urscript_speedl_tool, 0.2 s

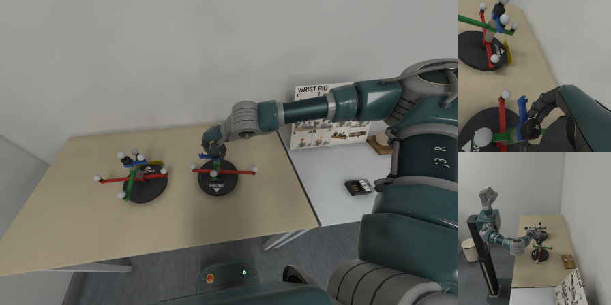R -51 450 347, 1 100 0, -80 1 60, 35, tips 15 21 125, 24 70 126, 6 71 126, -9 40 59, -22 41 53. Base. Head -8 52. Camera 633, 0 79 61, 100 0 0

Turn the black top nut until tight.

speedl(in_tool([-0.005, 0.000, -0.002, -0.05, 0.01, 1.67]), a=5)
rq_move(152)
set_thumb([0.000, 0.009, 0.000])
set_index([0.000, 0.000, 0.000])
set_middle([0.000, 0.000, 0.000])
set_ring([-0.005, 0.003, 0.017])
set_little([0.001, -0.003, 0.005])
set_base([0.000, 0.000, 0.00])
set_head([0.00, 0.00])
